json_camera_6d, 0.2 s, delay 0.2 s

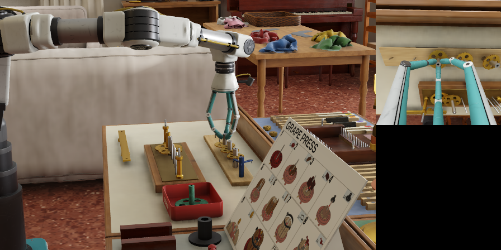R 117 32 1980, 2 97 26, -36 25 -90, 9, tips 0 -12 199, 9 6 200, -9 5 200. Camera 616, -2 -97 -26
{"arm": {"position": [0.117, 0.032, 1.980], "rotation": [0.933, 0.079, -0.352, -0.360, 0.248, -0.899], "gripper": 0.009, "thumb": [0.000, -0.012, 0.199], "index": [0.009, 0.006, 0.200], "middle": [-0.009, 0.005, 0.200]}}

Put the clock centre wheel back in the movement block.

{"arm": {"position": [0.117, 0.027, 1.978], "rotation": [0.933, 0.079, -0.352, -0.360, 0.248, -0.899], "gripper": 0.000, "thumb": [0.000, -0.008, 0.198], "index": [0.004, 0.002, 0.197], "middle": [-0.002, 0.001, 0.197]}}
